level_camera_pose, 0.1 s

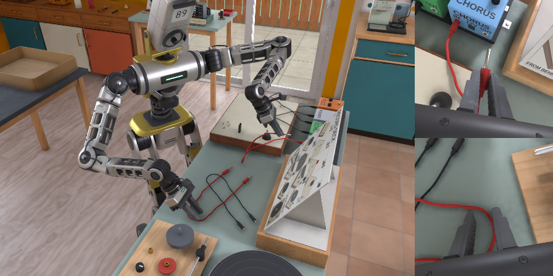R -45 921 844, 60 77 -24, -38 0 -92, 24. L 289 810 1188, 53 84 -10, -18 0 -98, 13. Base. Camera 948, -1 58 82, 100 1 0
R489730461560577476462500408024 L572703547553584490482500402013 B500500500

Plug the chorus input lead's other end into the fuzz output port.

R489724461560576476462500407027 L579706556554583487476500403000
